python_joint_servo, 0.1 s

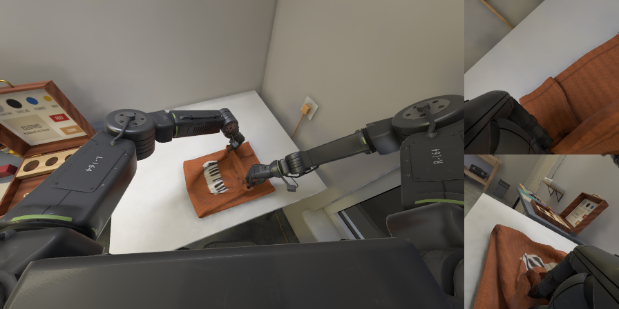R joints 91 42 -145 107 -145 -19 -145, 368 -91 850, -10 33 -94, 18 94 30, 0, tips 11 30 104, 19 39 104, 2 40 107, -11 38 102, -23 40 92. L joints 78 6 -110 64 82 -48 4, 551 -33 848, -9 31 -95, -50 81 32, 1, tips 11 -29 105, 17 -42 105, 4 -42 105, -11 -38 102, -23 -40 92. Torso joints 780. Base. Head -3 56. Camera 125 -4 1438, 55 -3 -83, -5 -100 0
right.servo_j([1.584, 0.731, -2.530, 1.875, -2.528, -0.328, -2.533])
right.gripper.move(0.000)
right.move_thumb(0.011, 0.030, 0.104)
right.move_index(0.019, 0.039, 0.104)
right.move_middle(0.002, 0.040, 0.107)
right.move_ring(-0.011, 0.038, 0.102)
right.move_little(-0.023, 0.040, 0.092)
left.servo_j([1.362, 0.100, -1.913, 1.110, 1.425, -0.833, 0.062])
left.gripper.move(0.001)
left.move_thumb(0.011, -0.029, 0.105)
left.move_index(0.017, -0.042, 0.105)
left.move_middle(0.004, -0.042, 0.105)
left.move_ring(-0.011, -0.038, 0.102)
left.move_little(-0.023, -0.040, 0.092)
torso.move(0.780)
base.move(0.000, 0.000, 0.000)
head.move(-0.052, 0.980)

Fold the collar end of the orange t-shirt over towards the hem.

right.servo_j([1.545, 0.736, -2.546, 1.794, -2.552, -0.443, -2.535])
right.move_thumb(0.014, 0.045, 0.099)
right.move_index(0.017, 0.032, 0.101)
right.move_middle(0.004, 0.034, 0.103)
left.servo_j([1.322, 0.017, -1.894, 0.962, 1.471, -0.859, -0.032])
left.gripper.move(0.000)
left.move_thumb(0.014, -0.047, 0.099)
left.move_index(0.016, -0.031, 0.101)
left.move_middle(0.003, -0.038, 0.103)
left.move_ring(-0.011, -0.039, 0.102)
